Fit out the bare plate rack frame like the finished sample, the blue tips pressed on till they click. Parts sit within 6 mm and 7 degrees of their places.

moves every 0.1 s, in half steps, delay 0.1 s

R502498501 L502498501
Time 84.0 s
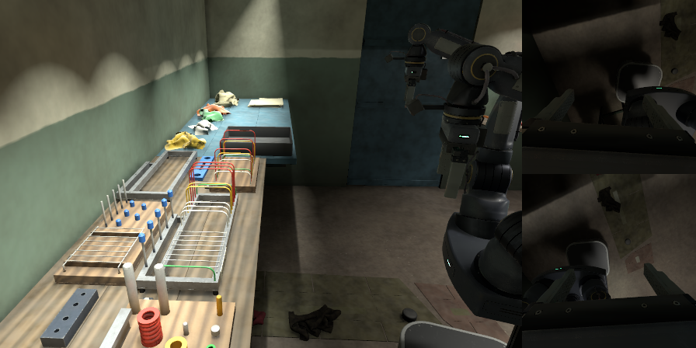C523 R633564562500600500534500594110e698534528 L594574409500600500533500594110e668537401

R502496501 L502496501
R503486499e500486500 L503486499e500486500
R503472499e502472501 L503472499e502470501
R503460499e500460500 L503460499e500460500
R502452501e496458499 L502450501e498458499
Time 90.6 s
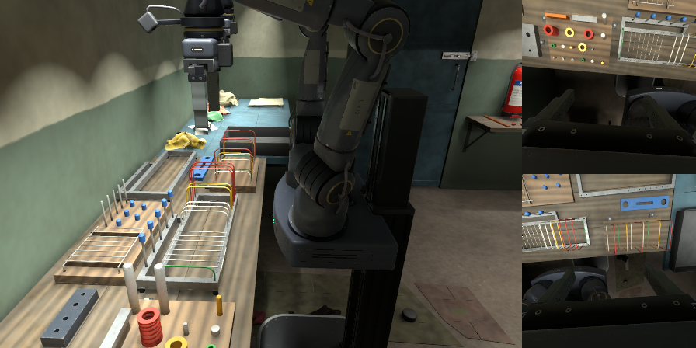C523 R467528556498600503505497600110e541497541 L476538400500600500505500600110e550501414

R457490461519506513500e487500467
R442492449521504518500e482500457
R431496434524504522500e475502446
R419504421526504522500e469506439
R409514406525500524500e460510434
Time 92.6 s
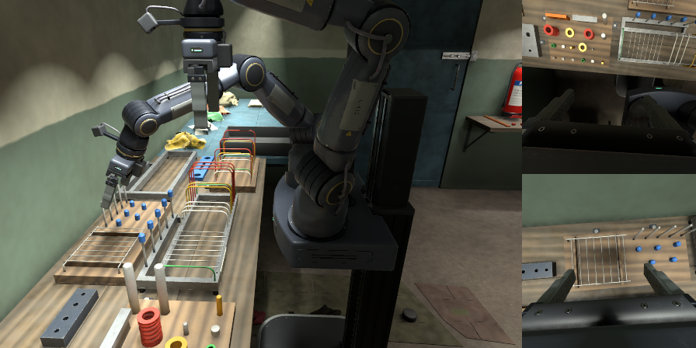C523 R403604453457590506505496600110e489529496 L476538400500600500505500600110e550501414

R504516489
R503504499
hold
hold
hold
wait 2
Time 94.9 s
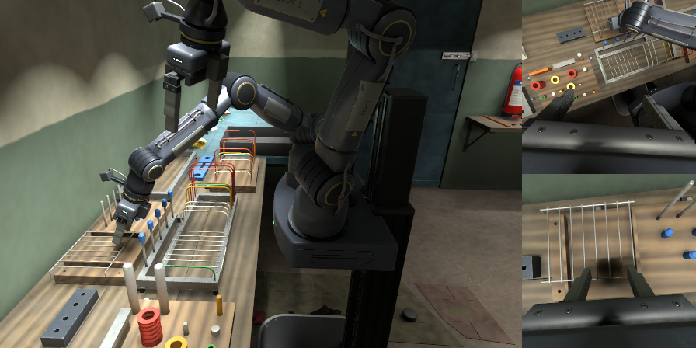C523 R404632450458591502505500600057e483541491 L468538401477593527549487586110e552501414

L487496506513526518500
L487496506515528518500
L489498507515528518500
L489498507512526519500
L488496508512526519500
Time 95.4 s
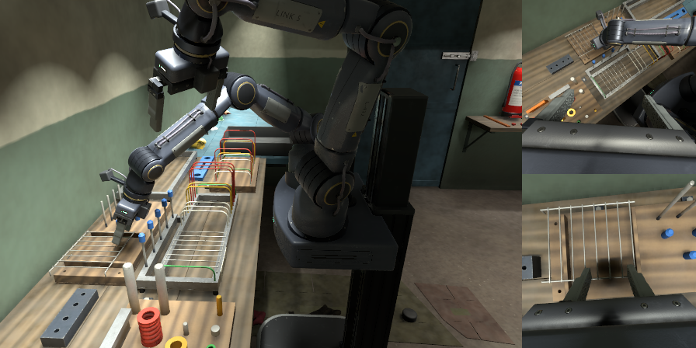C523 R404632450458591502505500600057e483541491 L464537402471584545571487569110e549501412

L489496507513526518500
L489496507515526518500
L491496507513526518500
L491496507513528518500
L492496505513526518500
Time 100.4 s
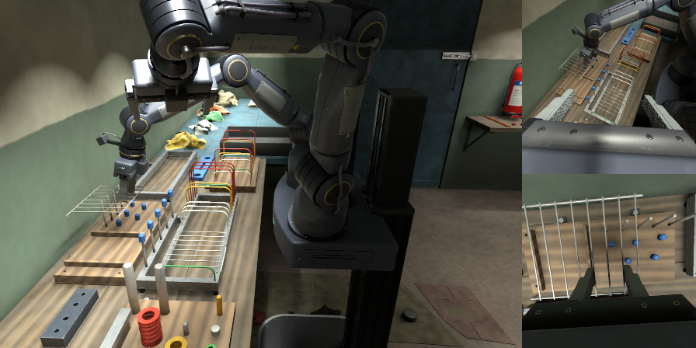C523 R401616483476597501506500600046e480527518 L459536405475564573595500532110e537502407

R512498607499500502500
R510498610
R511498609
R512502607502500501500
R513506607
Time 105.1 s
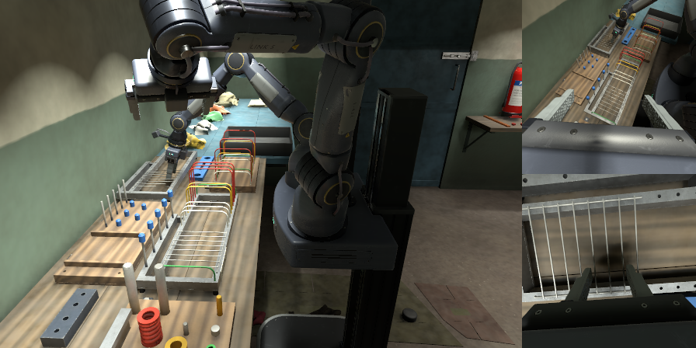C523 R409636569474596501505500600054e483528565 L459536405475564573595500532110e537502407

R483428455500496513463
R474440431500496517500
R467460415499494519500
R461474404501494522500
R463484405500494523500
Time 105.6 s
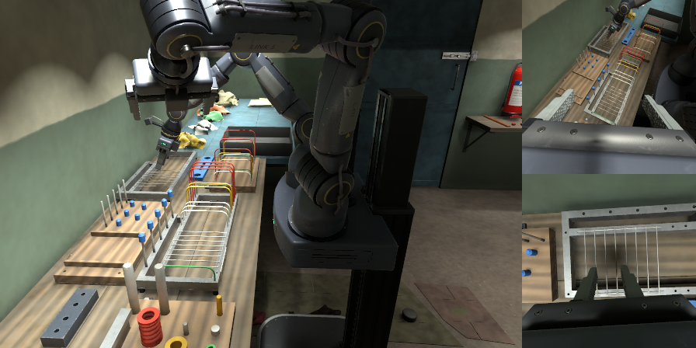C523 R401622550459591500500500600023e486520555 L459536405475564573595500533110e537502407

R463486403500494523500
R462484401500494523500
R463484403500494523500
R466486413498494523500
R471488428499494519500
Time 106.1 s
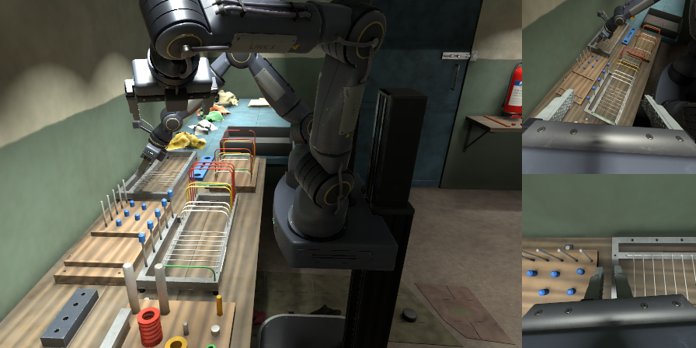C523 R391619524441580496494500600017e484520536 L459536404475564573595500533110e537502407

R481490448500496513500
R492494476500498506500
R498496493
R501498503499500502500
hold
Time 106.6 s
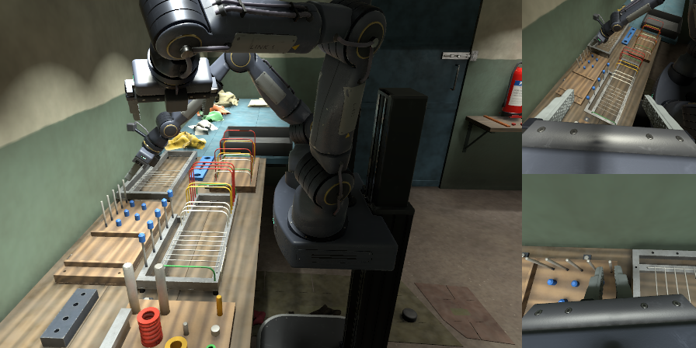C523 R388618516436576495492500600017e483521529 L459536404475564573595500533110e537502407

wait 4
R503498503
hold
R501500503
hold
hold
R489514502
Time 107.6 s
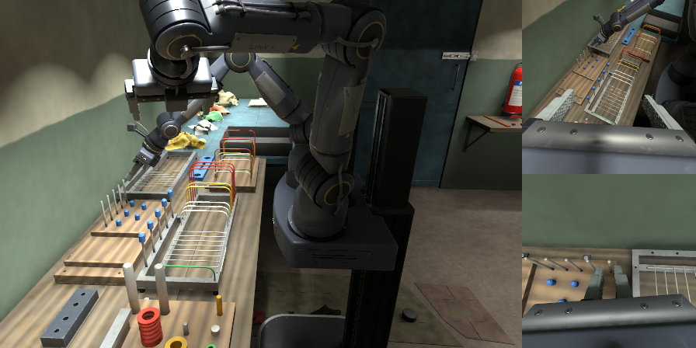C523 R388618516436576495492500600017e483521529 L459536404475564573595500533110e537502407

R476528502
R472536500
R475530499
R485518499
R495506502
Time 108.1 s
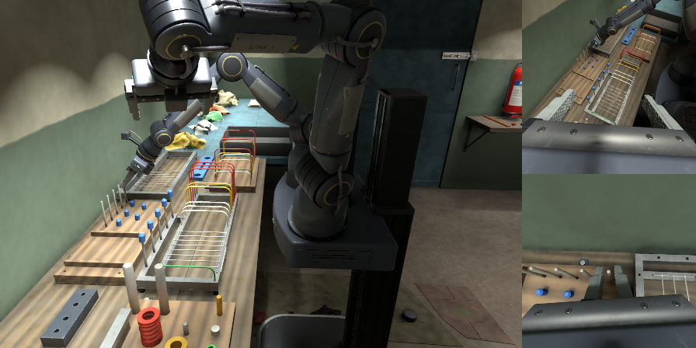C523 R381625516436576495492500600017e477527528 L458536404475564573595500533110e537502407

hold
R502498501
R502498501500500500483
hold
hold
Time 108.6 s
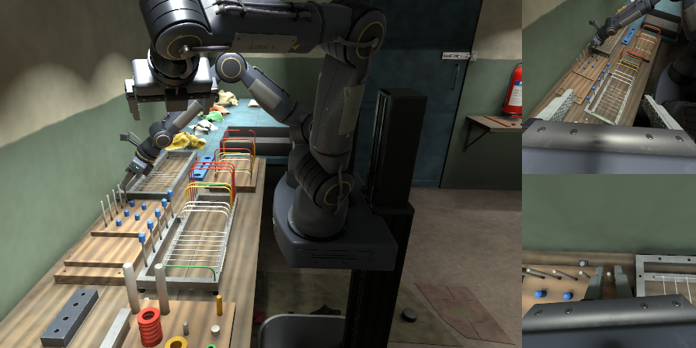C523 R381626516436576495492500600016e476528528 L459536404475564573595500533110e537502407

hold
hold
hold
R502494501
R502472501
R503446503
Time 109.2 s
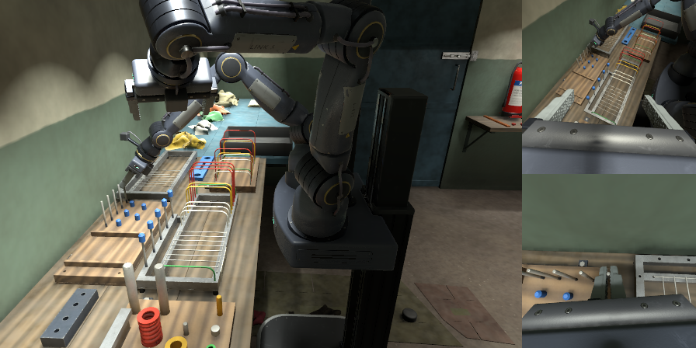C523 R381624516436576495492500600004e477527529 L458536404475564573595500533110e537502407

R501422515500502500500
R499410532500504500500
R496424563500508500500
R494452592500510500500
R490478607500512500500e503500565
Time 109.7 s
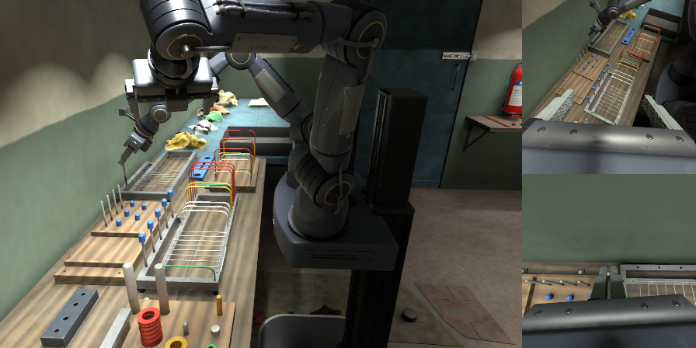C523 R380605529436577499498500600004e484520540 L459536404475564573595500532110e537502407

R490492614500514500500e498508563
R491496612499512502500e499512555
R492496614499512502500
R492496614500514500500
R492498614500514500500
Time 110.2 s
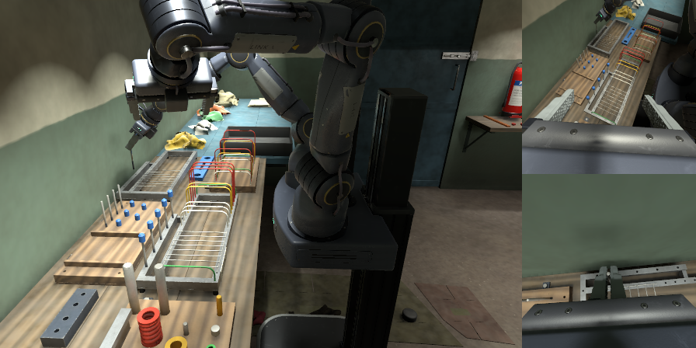C523 R376604560436576506510500600004e484523555 L459536405475564573595500533110e537502407

R491500610500514500500
R491498610500514500500
R491498612500512500500
R491504610499512502500
R493522604501512503500
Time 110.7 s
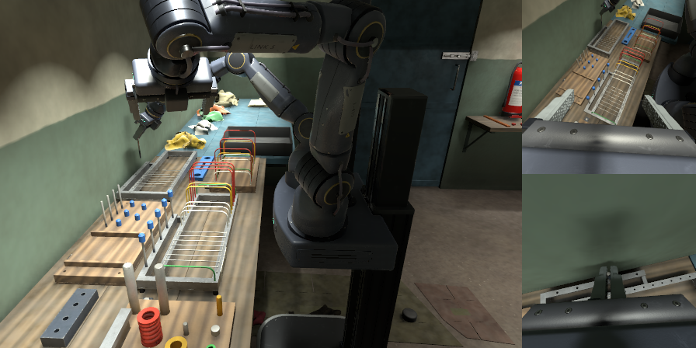C523 R373604590437577514522500598004e482531568 L459536405475564573595500533110e537502407

R494538592502512501500
R496546556
R500544528
R502524507
hold
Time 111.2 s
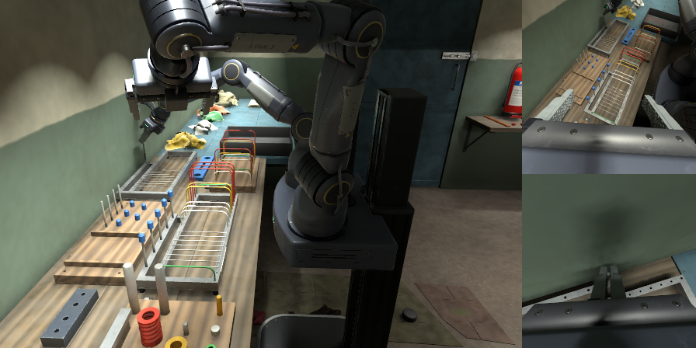C523 R372615604438576518527500596004e478540574 L459536405475564573595500533110e537502407

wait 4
R503498499
hold
hold
hold
R503502499
R503508499499502502500
R503510499
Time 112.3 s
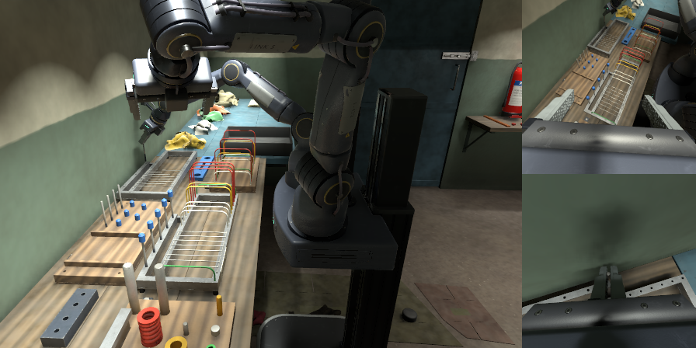C523 R372615603438576518527500596004e478540573 L459536405475564573595500533110e537502407

R503510499
R502510501
R502510501
R503510499
R503510499
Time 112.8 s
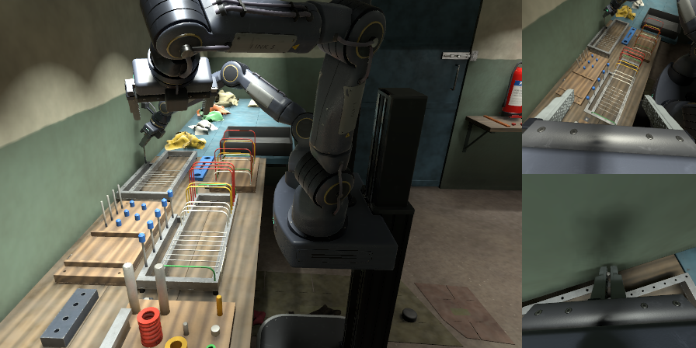C523 R372618603438576518528500596004e478541573 L459536405475564573595500533110e537502407

R503508499
R502508501
R502510501
R502510501
R503508499
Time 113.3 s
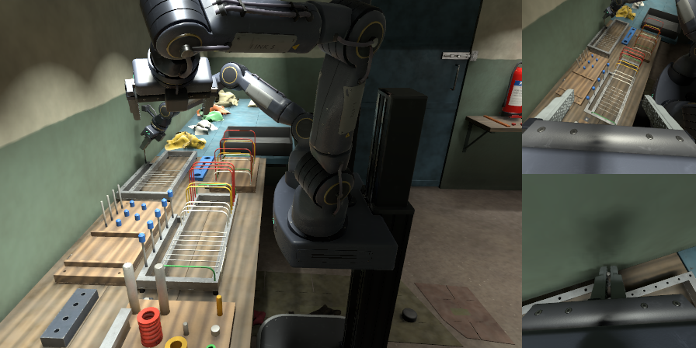C523 R372622603438576518528500596004e477543574 L459536405475564573595500533110e537502407

R503504499
hold
hold
R502498501500500500512
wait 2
R503498499
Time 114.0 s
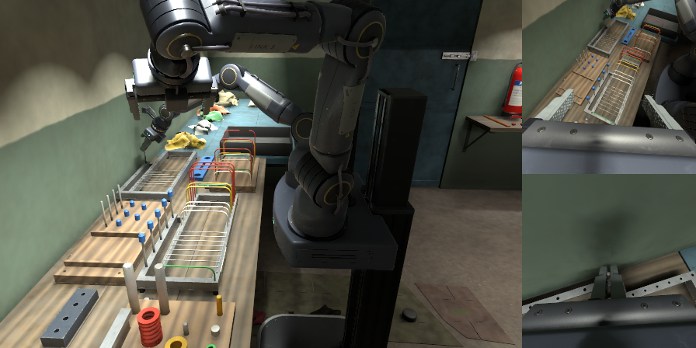C523 R372623603438576518528500596004e476543574 L459536405475564573595500533110e537502407

hold
hold
R502484501
R502462501
R501434496
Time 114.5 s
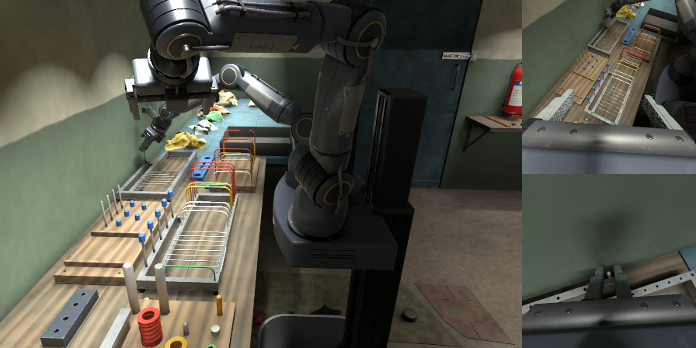C523 R372622603438576518528500596016e477542574 L459536405475564573595500533110e537502407

R503412493500498500500
R506414472498496499500
R512438440499492497500
R515470414501490496500
R516496399501490498500
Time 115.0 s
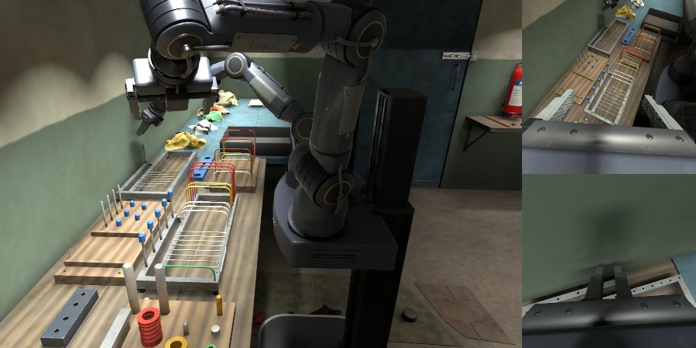C523 R373602594438577515524500597016e483530568 L459536405475564573595500533110e537502407

R516512395499488497500
R516518393499486497500
R517518397501488498500
R517518396500488496500
R519520392500488496500
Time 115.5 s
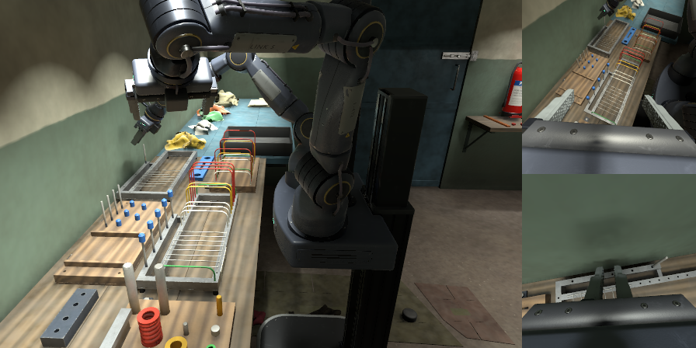C523 R378606565438578508513500599016e483523556 L459536405475564573595500532110e537502407

R517520396499488497500
R518520394499486497500
R517518396499486497500
R517518397501488496500
R517520397501488496500
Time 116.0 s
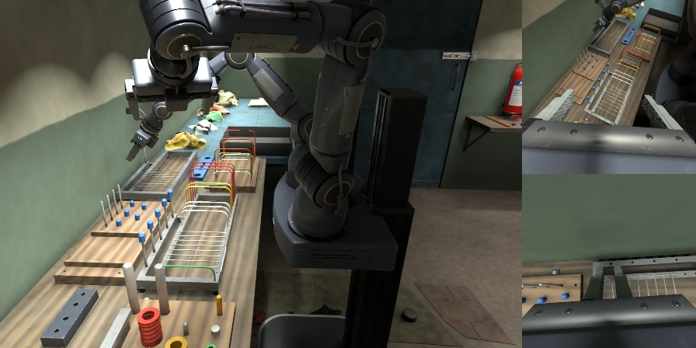C523 R382611537440580501501500600016e482522542 L459536405475564573595500533110e537502407

R518520394499488497500
R518518400499488497500
R515514414499490497500
R512512432499492497500
R508506460
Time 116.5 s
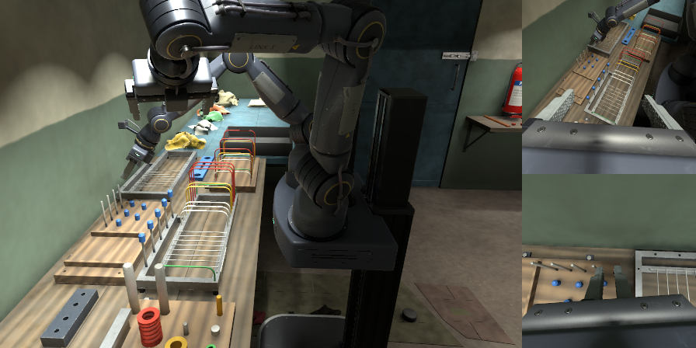C523 R386616510443582495490500600016e481523529 L459536404475564573595500533110e537502407

R506500485500498500500
R503498499
hold
hold
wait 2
R503500503
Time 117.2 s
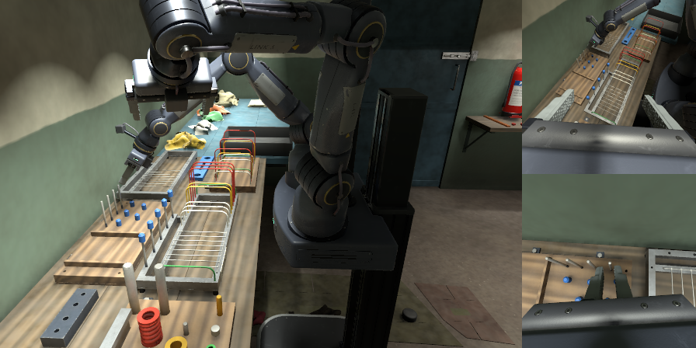C523 R386617507443582494489500599016e481523528 L459536404475564573595500533110e537502407

R502500505
hold
hold
hold
R491514501
R479530499
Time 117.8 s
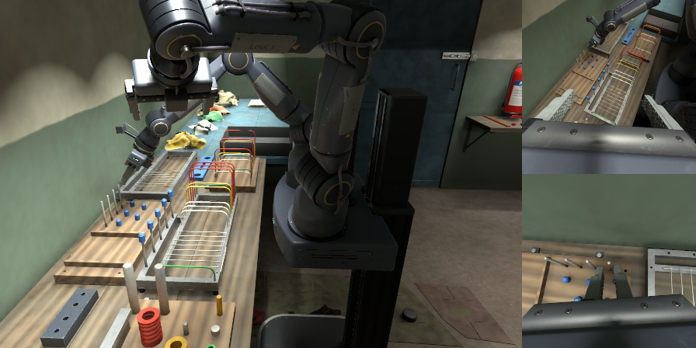C523 R386617507443582494489500599016e481523528 L459536404475564573595500533110e537502407

R475536499
R478532501
R487520500
R496508500
hold
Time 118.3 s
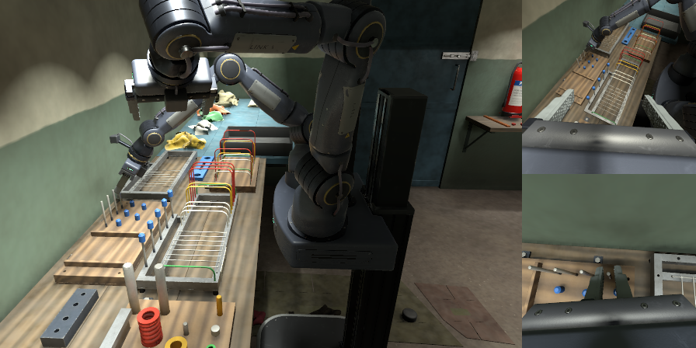C523 R380625506443582494489500599016e475531527 L459536404475564573595500533110e537502407

hold
R501498503500500500484
hold
hold
hold
hold
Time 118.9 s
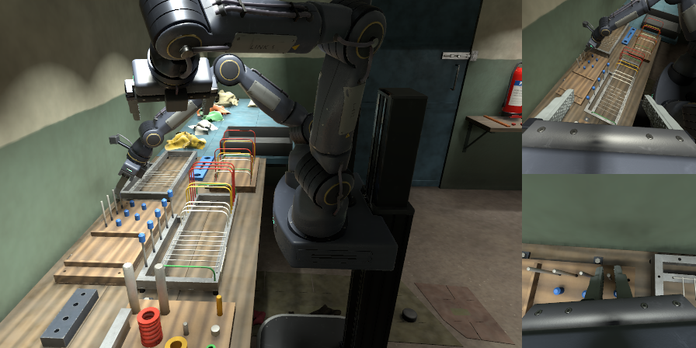C523 R380626506443582494489500599007e475531527 L459536404475564573595500533110e537502407

hold
R502494501
R502474501
R503448503
R501424513e520470531
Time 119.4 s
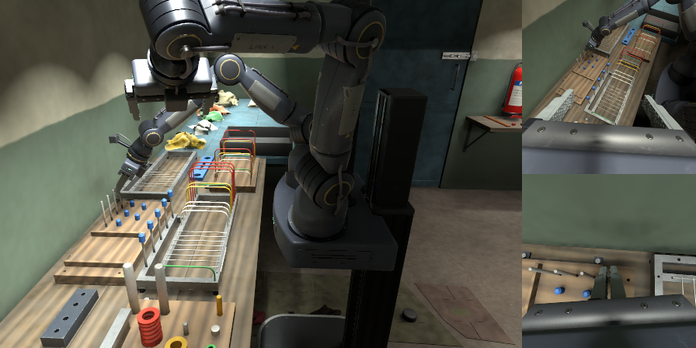C523 R380622506443582494489500599004e477528528 L458536404475564573595500533110e537502407

R498414527500502500500
R496424558500506500500
R495448583498510499500
R492474602498512499500
R489490605499512502500
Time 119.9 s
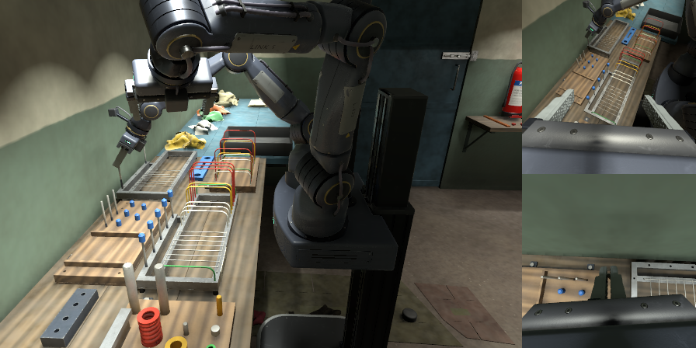C523 R379605518443582496493500600004e481522538 L459536404475564573595500532110e537502407

R489496609501512503500
R492496608500514500500
R491498610500514500500
R489498609500514500500
R491498605500512500500
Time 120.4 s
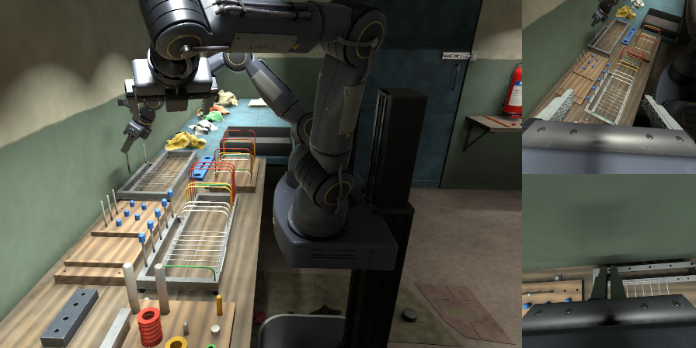C523 R376604547443582503505500600004e481524550 L459536405475564573595500533110e537502407

R493498606500512500500
R491500605502512501500
R491504605502512501500
R492522597499512502500
R494540585499510502500
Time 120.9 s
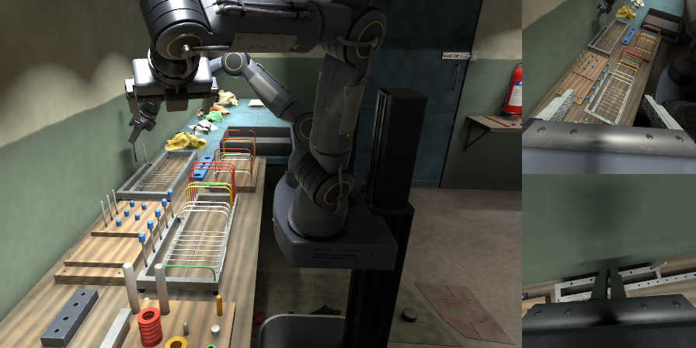C523 R372605578444582510518500598004e479532564 L459536405475564573595500533110e537502407

R496548556500508500500
R499542525
R502524505
hold
hold
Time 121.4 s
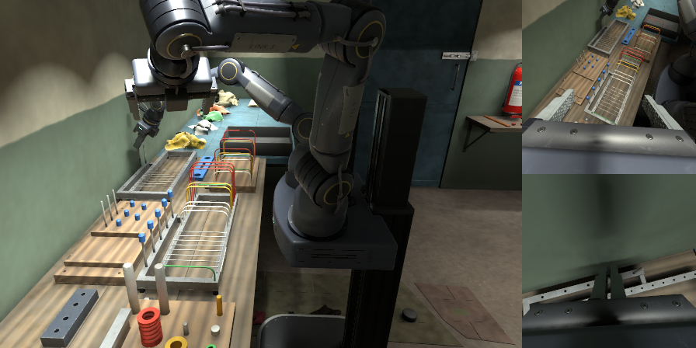C523 R371615588444582513522500597004e476538567 L459536405475564573595500533110e537502407

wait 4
R501498498
hold
R503498499
hold
hold
R502500501
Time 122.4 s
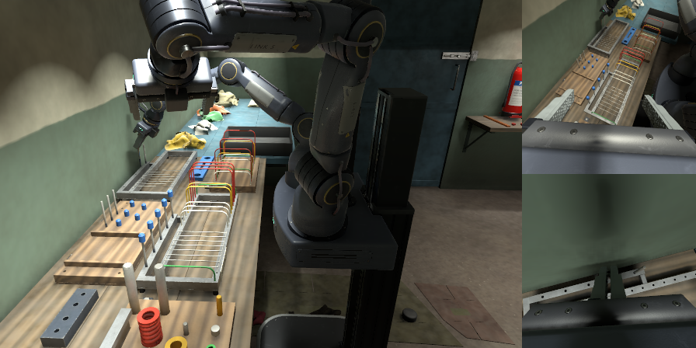C523 R371615588444582513522500598004e476538566 L459536405475564573595500533110e537502407

R502506501
R502510501
R502510501
R502508501
R502510501
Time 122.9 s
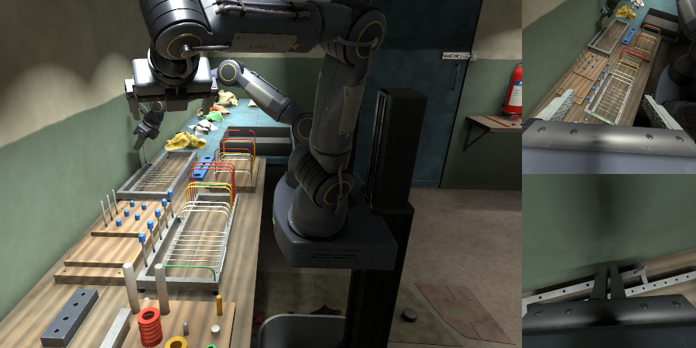C523 R371617588444582513522500598004e475539567 L459536405475564573595500533110e537502407

R503510499
R503510499
R503510499
R503510499
R502510501
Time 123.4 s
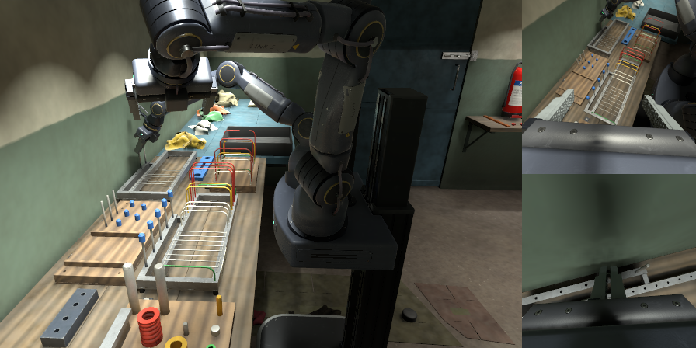C523 R371620588444582513522500597004e474540567 L459536405475564573595500533110e537502407

R502510501
R502508501
R503506499
hold
hold
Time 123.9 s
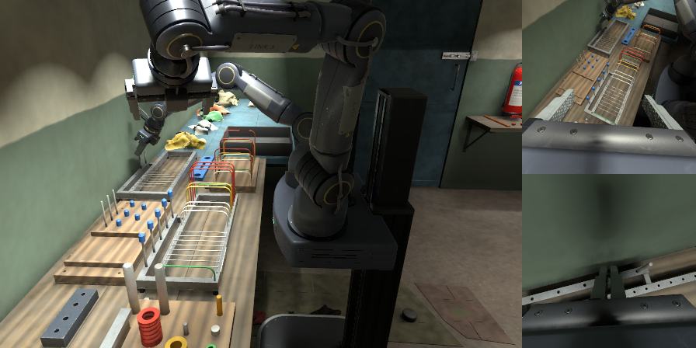C523 R371623588444582513522500597004e474541567 L459536405475564573595500533110e537502407

R502498501500500500512
hold
hold
hold
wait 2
R503488499
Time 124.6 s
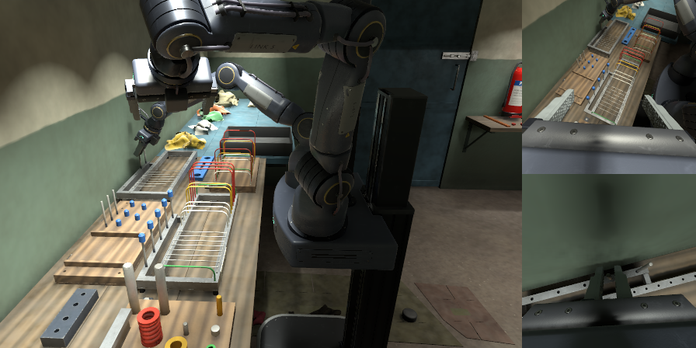C523 R371623588444582513522500597016e474541567 L459536405475564573595500533110e537502407

R503464499
R503438497
R503416486500498500500
R507414464500494500500
R512442432501492498500
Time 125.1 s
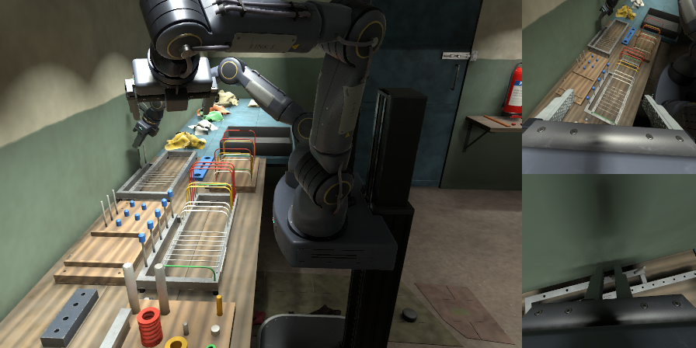C523 R371608586444582512521500598016e478533565 L459536405475564573595500532110e537502407

R517474404499488497500
R518500394499488497500
R517512396501488498500
R519520392500486496500
R519520392500486496500
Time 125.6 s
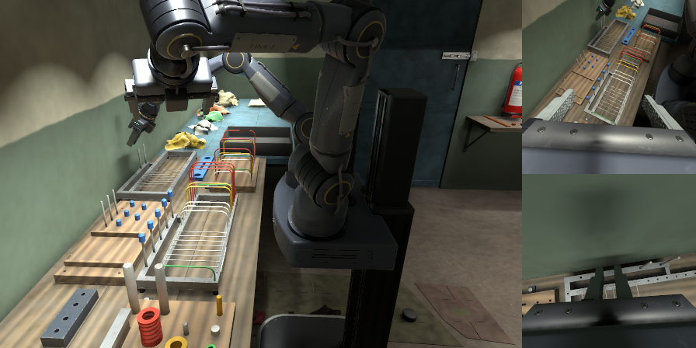C523 R375605562444583507512500599016e481526556 L459536405475564573595500533110e537502407

R520520390499486497500
R520518390499488497500
R520518390500488496500
R518518389501486496500
R519520392501486498500
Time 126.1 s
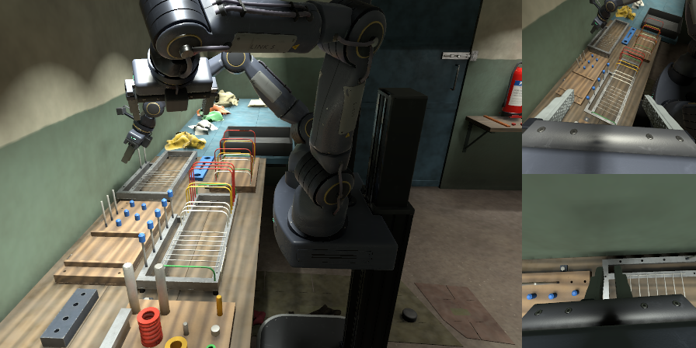C523 R380611529447585499498500600016e480524540 L459536405475564573595500533110e537502407

R519520396499488497500
R520518394499488497500
R517514404499488497500
R512512428499490497500
R509508452499494497500
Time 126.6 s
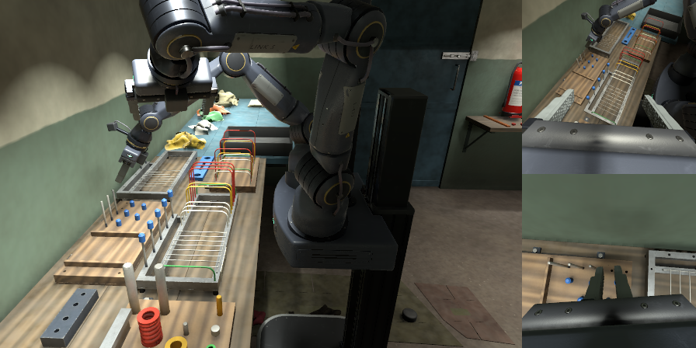C523 R384616504449586494487500599016e479526529 L459536404475564573595500533110e537502407

R505502481
R503498497
hold
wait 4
R502498505
hold
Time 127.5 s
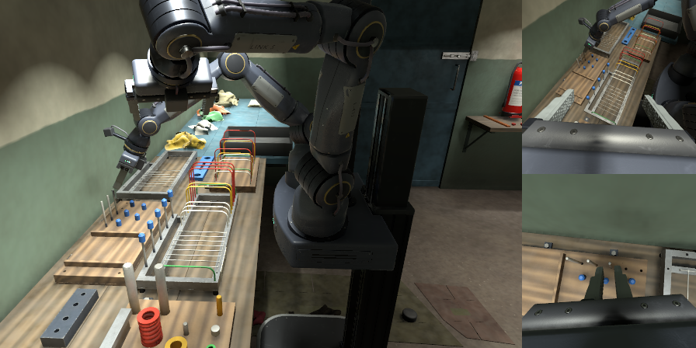C523 R385617497451587492485500599016e478527526 L459536404475564573595500533110e537502407

hold
hold
R492516499
R481532499
R479540499
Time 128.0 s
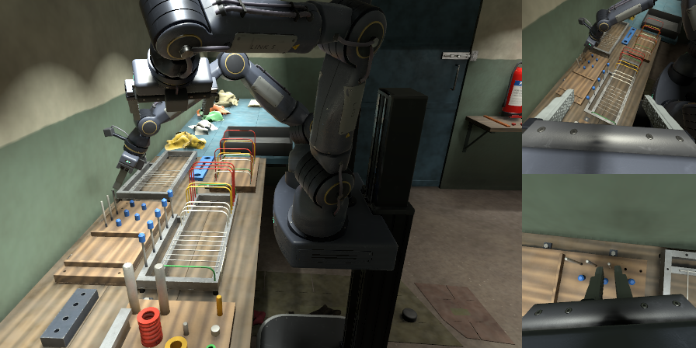C523 R384619497451587492485500599016e476530526 L459536404475564573595500533110e537502407

R481534499
R489522500
R497508501
hold
hold
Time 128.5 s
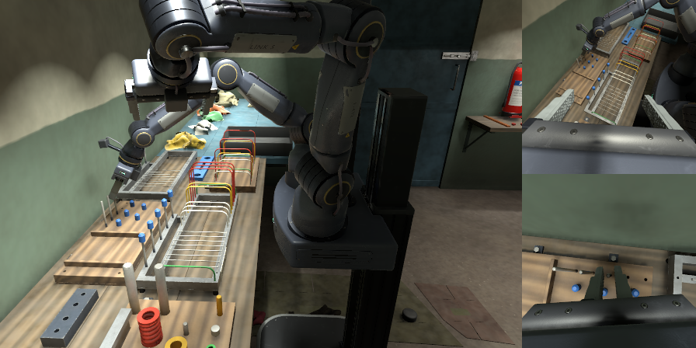C523 R380626497451587492485500599016e472534525 L459536404475564573595500533110e537502407

R502498501500498500484
hold
hold
hold
hold
